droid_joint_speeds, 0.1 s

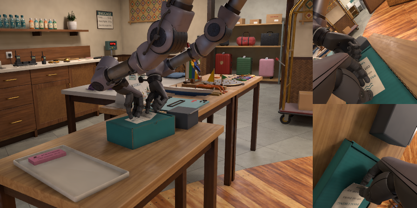R joints 26 -5 38 -161 84 -75, 435 1 102, -7 85 -53, -48 -49 -73, 0, tips 15 45 123, 21 56 124, 5 44 66, -12 42 59, -27 39 54. L joints 18 2 50 -140 78 70, 440 87 108, 0 -1 -100, 13 99 -1, 16, tips 15 -31 125, 22 -62 125, 5 -62 125, -12 -63 122, -32 -64 109. Torso joints 702. Base. Camera -304 938 406, 58 -78 -22, -81 -59 -2

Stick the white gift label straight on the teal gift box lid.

[0.00, 0.00, 0.00, 0.00, 0.00, 0.00, 1.00, 0.000, 0.000, 0.000, 0.000, 0.000, 0.000, 0.000, 0.000, 0.000, 0.000, 0.000, 0.000, 0.000, 0.000, 0.000, 0.00, 0.00, 0.00, 0.00, 0.00, 0.00, 0.83, 0.000, 0.000, 0.000, 0.000, 0.000, 0.000, 0.000, 0.000, 0.000, 0.000, 0.000, 0.000, 0.000, 0.000, 0.000, 0.000, 0.000, 0.000, 0.00]
